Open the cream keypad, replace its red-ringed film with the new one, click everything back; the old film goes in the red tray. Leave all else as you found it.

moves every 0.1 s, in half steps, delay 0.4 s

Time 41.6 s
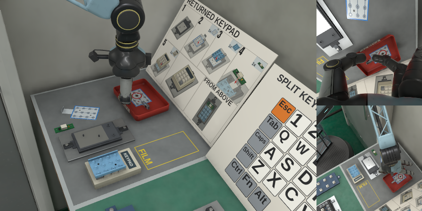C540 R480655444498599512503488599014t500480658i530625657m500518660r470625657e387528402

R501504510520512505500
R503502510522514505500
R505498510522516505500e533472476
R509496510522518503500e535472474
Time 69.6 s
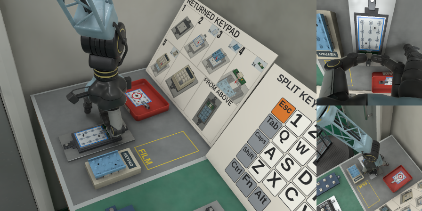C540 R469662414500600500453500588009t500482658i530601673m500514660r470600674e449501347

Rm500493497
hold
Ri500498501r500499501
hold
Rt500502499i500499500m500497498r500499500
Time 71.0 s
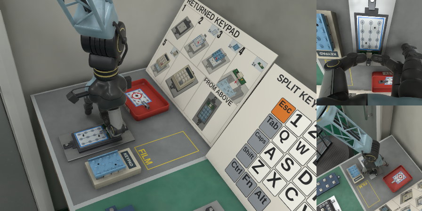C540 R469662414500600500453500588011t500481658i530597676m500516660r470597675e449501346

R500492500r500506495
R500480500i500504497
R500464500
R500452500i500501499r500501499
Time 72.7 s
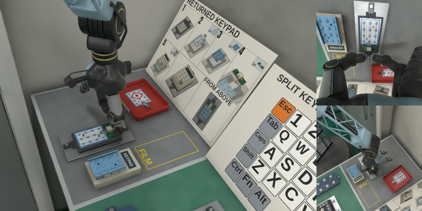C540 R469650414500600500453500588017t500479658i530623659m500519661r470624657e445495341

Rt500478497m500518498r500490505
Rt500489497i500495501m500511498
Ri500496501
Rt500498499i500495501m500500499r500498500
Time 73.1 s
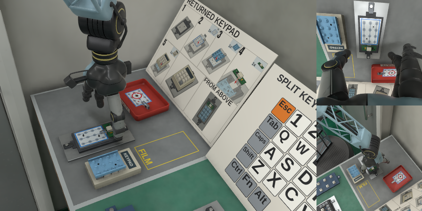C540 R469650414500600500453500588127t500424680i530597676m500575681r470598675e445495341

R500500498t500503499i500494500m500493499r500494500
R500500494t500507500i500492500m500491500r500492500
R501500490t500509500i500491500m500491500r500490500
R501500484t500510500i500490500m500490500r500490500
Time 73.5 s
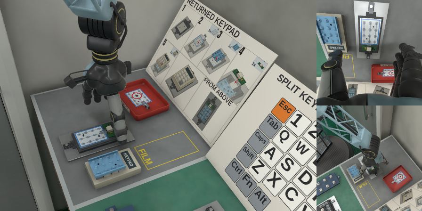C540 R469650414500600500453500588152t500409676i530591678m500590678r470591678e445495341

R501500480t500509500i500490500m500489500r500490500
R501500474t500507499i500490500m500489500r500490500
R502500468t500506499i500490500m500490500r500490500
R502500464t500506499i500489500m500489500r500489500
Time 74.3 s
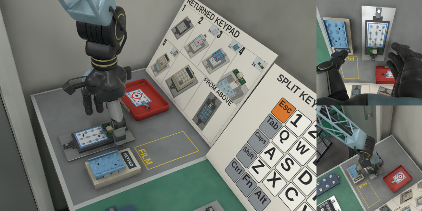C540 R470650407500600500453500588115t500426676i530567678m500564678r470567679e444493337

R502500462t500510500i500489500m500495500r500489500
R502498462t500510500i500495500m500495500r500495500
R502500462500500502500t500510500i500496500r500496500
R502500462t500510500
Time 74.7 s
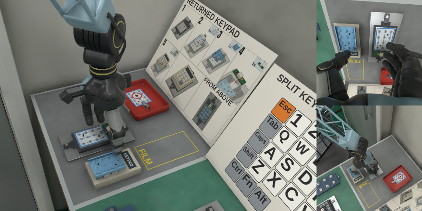C540 R470650399500600501454499589092t500435676i530553678m500550678r470553678e443491333

R502500464t500500499i500499500r500499500
R502500468t500502499i500497499m500497499r500497499
R502500472t500501500i500499500m500499500r500499500
R503502474500500500500t500505500
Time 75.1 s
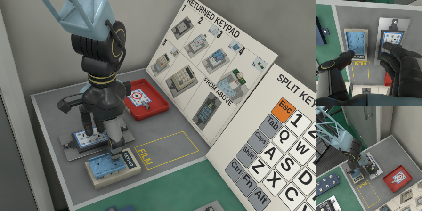C540 R471650392499600501454498589075t500447676i530545678m500545678r470545679e443489328

R501500478t500501500
R501500482t500503500i500498500m500498500r500498500
R501500486t500501500i500499500m500500499r500500499
R501500488r500499500
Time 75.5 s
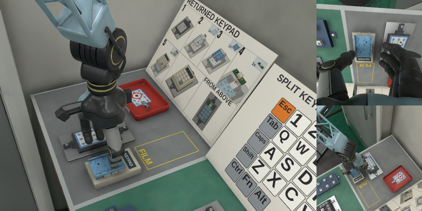C540 R471650385499600501454498589070t500450676i530543678m500543678r470543678e442487324

R500500492t500502500i500501500m500501500r500501500
R500500494
Rt500502500
hold
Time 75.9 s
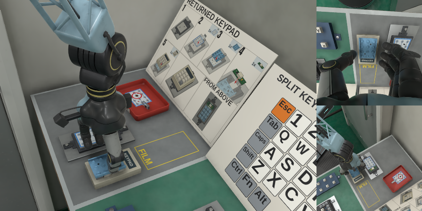C540 R471651382499600502454498589067t500452676i530543678m500542678r470543678e442486322

hold
hold
hold
R500516502
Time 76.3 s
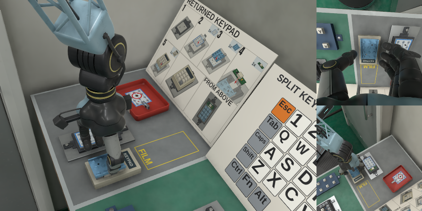C540 R471651381499600502454498589067t500454676i530543678m500543678r470543678e441486322

R500534502
R500538502
R500528500
R500514500
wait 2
Rt500502500i500498500m500498500r500498500
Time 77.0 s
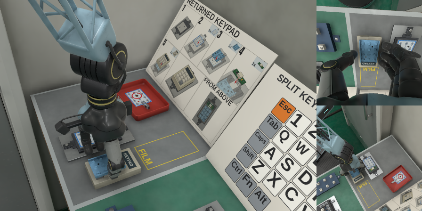C540 R471656381499600501454498589067t500454676i530543678m500543678r470543678e445489325

Rt500505500i500495500m500495500r500495500
Rt500508500i500491500m500492500r500491500
Rt500505500i500495500m500495500r500495500
Rt500505500i500495500m500495500r500495500
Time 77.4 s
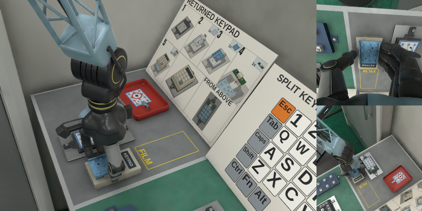C540 R472658381499600501454498589067t500454676i530543678m500543678r470543678e445490326

Rt500502500i500499500m500499500r500499500
Rt500505499i500498499r500498499
Rt500507498i500497499m500498499r500497499
hold
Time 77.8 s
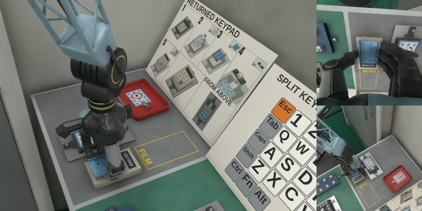C540 R471658381499600502454498589055t500458676i530537678m500537678r470537678e445490326

Rt500506499m500497500
Ri500496500m500497500r500496500
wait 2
R498486500
R494474508
R480476537
R466490570
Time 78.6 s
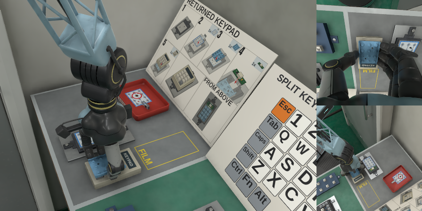C540 R471658381499600502454498589054t500459676i530537678m500537678r470537678e445490326

R455500593
R451500595
R455502585
R462506572
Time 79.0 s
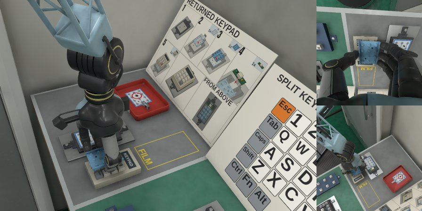C540 R469654386499600502454498589054t500459676i530537678m500537678r470537678e443488325

R476514543
R491518519
R498516502
hold
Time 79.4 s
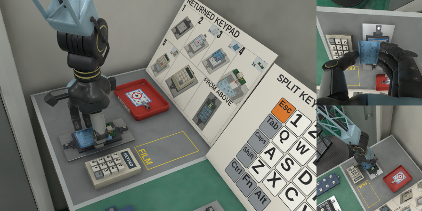C540 R459655405499600501454499589054t500459676i530537678m500537678r470537678e440491340

R500500500502498500500
hold
hold
hold
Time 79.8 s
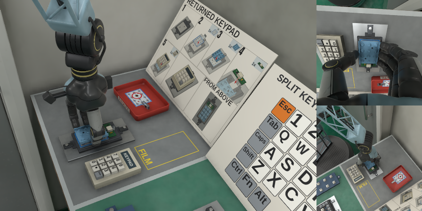C540 R458657408499600501454499589054t500459676i530537678m500537678r470537678e440493343

hold
R500502500
R498506500
R498508500
R498510500
R500510500
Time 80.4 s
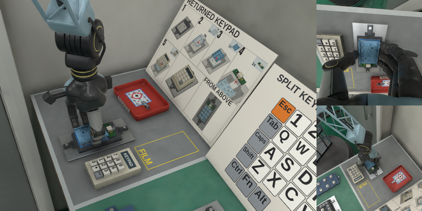C540 R458657408499600502454498589054t500459676i530537678m500537678r470537678e441493342

R500510500
R500510500
R500510500
R500500500
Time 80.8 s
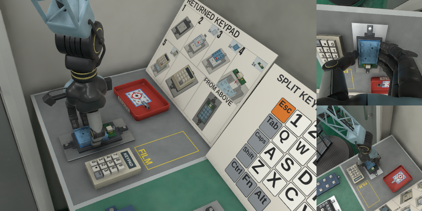C540 R457659408499600502454498589054t500459676i530537678m500537678r470537678e441494343

hold
hold
hold
hold
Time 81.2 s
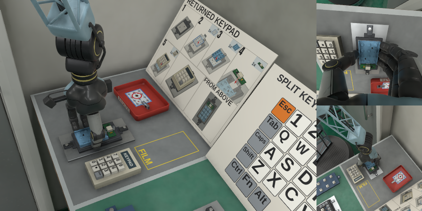C540 R457660408499600502454498589054t500459676i530536678m500537678r470537678e442495344

hold
Ri500497499r500497499
Rt500502500i500499500m500499500r500499500
Rt500499500i500501500m500501500r500501500
hold
Rt500499500i500501500m500501500r500501500
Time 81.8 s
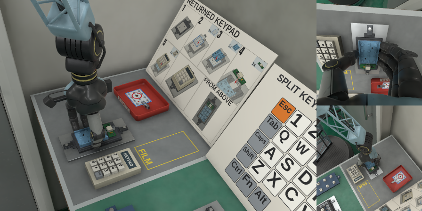C540 R457660408499600502454498589055t500459676i530537678m500537678r470537678e442495344

Rt500499500i500501500m500501500r500501500
Rt500498500i500502500m500502500r500502500
Rt500496500i500504500m500504500r500504500
Rt500496500i500503500r500503500
Rt500498500i500503500m500503500r500503500
Rt500501500
R500488498t500497500i500505500m500504500r500505500
R502472498t500494500i500508500m500507500r500508500
R513460481t500490500i500510500m500510500r500510500
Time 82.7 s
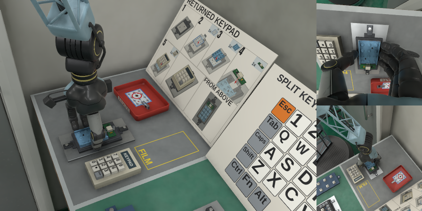C540 R457660408499600502454498589063t500455676i530541678m500541678r470541678e442495344

R530462456t500491500i500509500m500509500r500509500
R546474431498500500500m500506500
R557488417
R557496417
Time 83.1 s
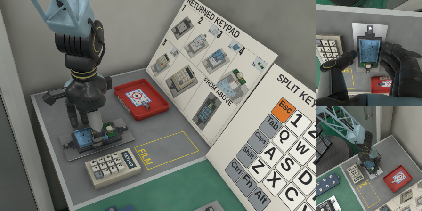C540 R458657408499600502453498588072t500451676i530547678m500547678r470547678e441493343

R554498423498500500500
R541496442498500498500
R526498463
R511500481
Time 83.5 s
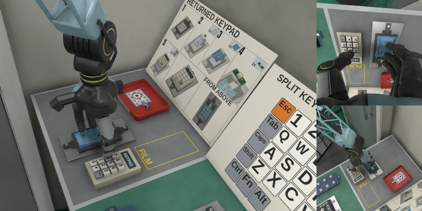C540 R467652394499600501453499588086t500444676i530554678m500554678r470554678e441489332

R506500492
hold
hold
hold
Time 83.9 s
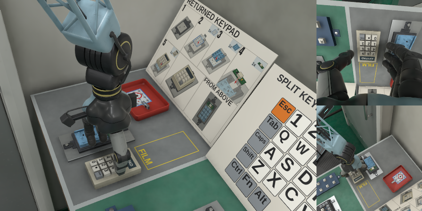C540 R475652383500600501453499588087t500444676i530554678m500554678r470554678e443488324

R500516500
R500532500
R500546500
R500546500
R500536498
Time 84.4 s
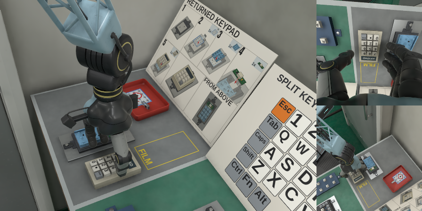C540 R475652383500600501453500588087t500444676i530554678m500554678r470554678e443488324

R500524498
hold
hold
hold
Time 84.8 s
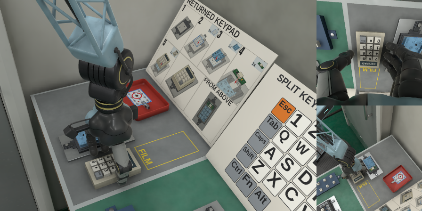C540 R475661383500600500453500588087t500444676i530554678m500554678r470554678e447492328

R500500500t500502500i500499500m500498500r500499500
Rt500505500i500495500m500495500r500495500
Rt500509500i500492500m500492500r500492500
Rt500511500i500490500m500490500r500490500
Rt500501500i500500499m500499500r500500499
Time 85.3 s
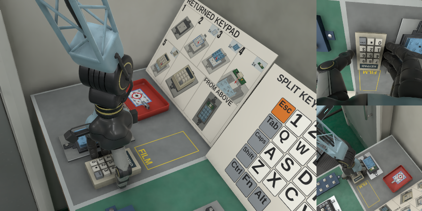C540 R475663382500600500453500588087t500444676i530554678m500554678r470554678e449493330

Rt500507499i500498499m500497499r500498499
Rt500519497i500492499m500492499r500492499
Rt500529494i500485499m500485498r500485499
Ri500485498r500486498
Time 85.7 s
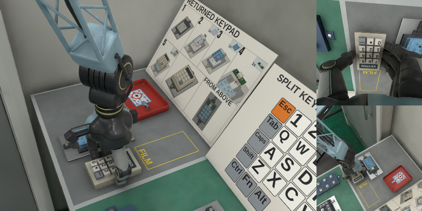C540 R475663382500600500453500588074t500450676i530548678m500547678r470548678e449493330

Rt500530493i500482498m500481498r500482498
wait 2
R500482500m500482497
R498464504
R489450521
R476450543
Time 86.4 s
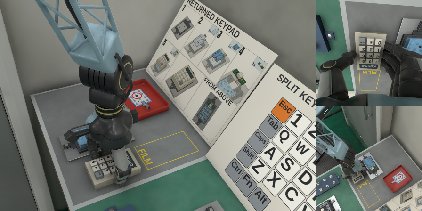C540 R475663382500600500453500588070t500453676i530546678m500546678r470546678e449493330

R464466572
R451486593
R449500599
R453504591
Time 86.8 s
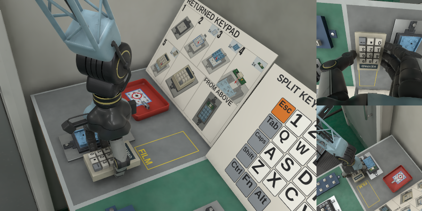C540 R474656385500600501453499588070t500453676i530546678m500546678r470546678e445490328

R467506562500500500500
R482510535
R493510512
hold
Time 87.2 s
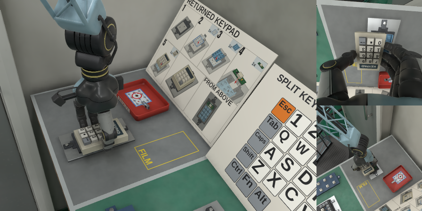C540 R464653403500600500453500589070t500453676i530546678m500546678r470546678e441490336

hold
hold
hold
hold
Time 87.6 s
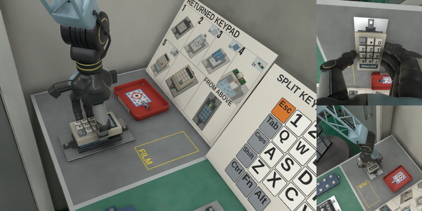C540 R461655409500600500454500589070t500453676i530546678m500546678r470546678e440493343

hold
R500502500
R500506500
R500510500
R500512500
R500512498
R500512500
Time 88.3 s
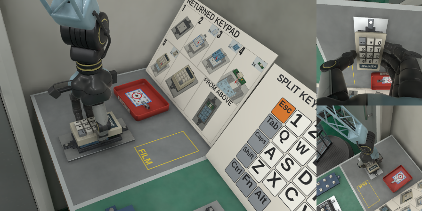C540 R461655409500600500453500588070t500453676i530546678m500546678r470546678e440493343

R500512500
R500512500
R500512498
R500510500
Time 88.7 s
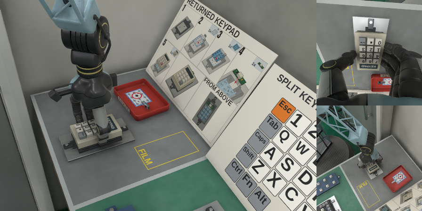C540 R461657409500600500453500588070t500453676i530546678m500546678r470546678e441494344

R500514500
R500518500
R500522500
R500526500
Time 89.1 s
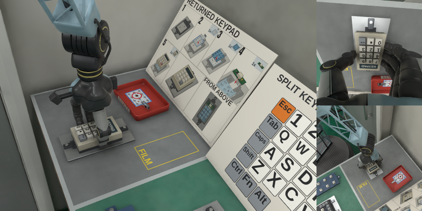C540 R461659409500600500453500588070t500453676i530546678m500546678r470546678e442495345

R500500500
hold
hold
hold
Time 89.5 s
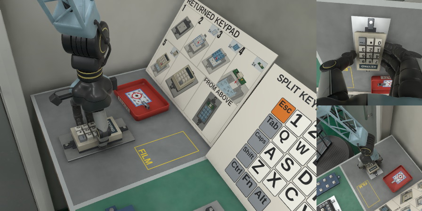C540 R461660409500600501453499588069t500453675i530546678m500546678r470546678e442496346

hold
hold
R500498500
R500496500
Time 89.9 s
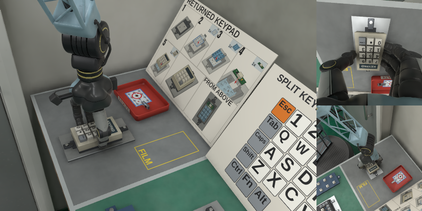C540 R461659409500600501453499588070t500453675i530546678m500546678r470546678e442496345

hold
R500496500
hold
hold
hold
R500500500500500500500
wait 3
Rt500519497i500490499m500490499r500490499
Rt500503500i500498500m500498500r500498500
Rt500499500i500501500m500501500r500501500
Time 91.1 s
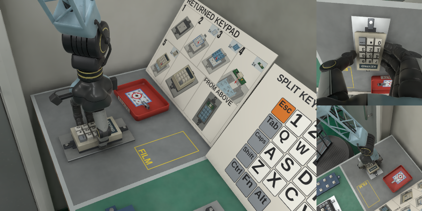C540 R461659409500600501453499588070t500453675i530546678m500546678r470546678e442495345

hold
Rt500500499i500501500m500501500r500501500
Ri500501500m500501500r500501500
Rt500497500i500504500m500504500r500504500
Rt500495500i500504500m500504500r500504500
hold
Rt500498501i500501500
R500492500t500498501i500502500m500502500r500502500
R500474500t500495500i500505500m500505500r500505500
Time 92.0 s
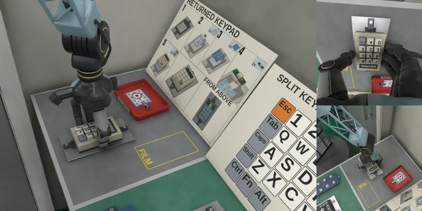C540 R461659409500600500453499588077t500449675i530550678m500550678r470549678e442495345

R500452498t500492500i500509500m500508500r500508500
R498430494502500498500t500491500i500509500m500509500r500510500
R491418488506500496500m500507500r500507500
R481412477510500491500e442440427
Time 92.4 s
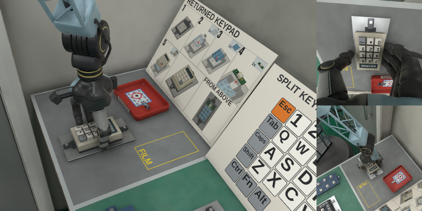C540 R461658409500600500453500588084t500445676i530552678m500552678r470552678e442495345

R476412467515500489500
R476416463517500489500i500501500
R476426465517502489500
R483448475512500491500
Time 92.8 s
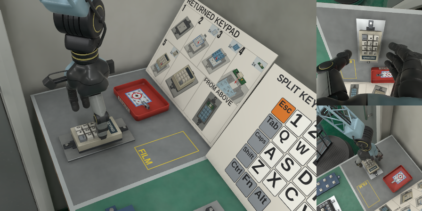C540 R460644408502600503453498588102t500437676i530561678m500562678r470562678e435488337

R489468485506500496500
R496486494502500498500
hold
hold
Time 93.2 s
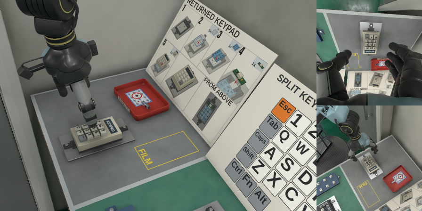C540 R455628401511598515454492588103t500436676i530562678m500562678r470562678e419475321

hold
hold
hold
hold
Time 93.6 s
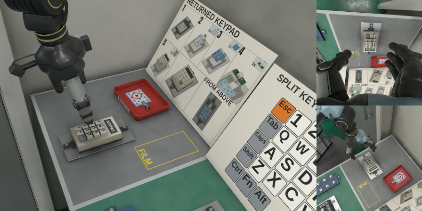C540 R454625400513598517453491588103t500436676i530562678m500562678r470562678e413473317

hold
hold
hold
hold
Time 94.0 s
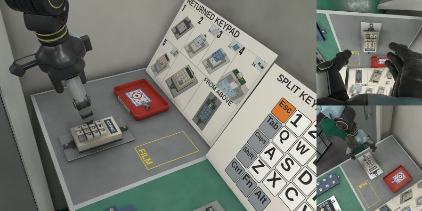C540 R454625400512598517453491588103t500436676i530562678m500562678r470562678e413473317

hold
hold
hold
hold
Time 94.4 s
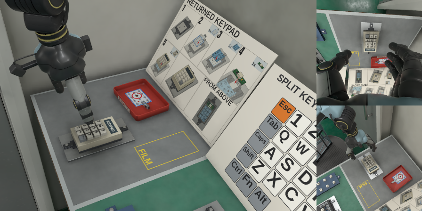C540 R454625400512598517453491588103t500436676i530562678m500562678r470562678e413473317

done
